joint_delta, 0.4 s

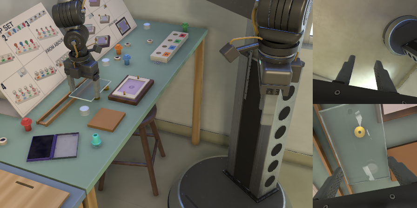R joints 78 33 -114 90 -59 -10 -68, 504 -275 72, 1 0 -100, -56 83 0, 91. L joints -36 122 32 130 -66 14 109, 382 419 350, 0 0 -100, -68 -74 0, 40. Torso joints 834. Base. Camera 866 804 781, -43 -70 -57, -84 54 -3

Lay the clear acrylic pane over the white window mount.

R467548493717472370638490 L500500500500500500500500 B500500500
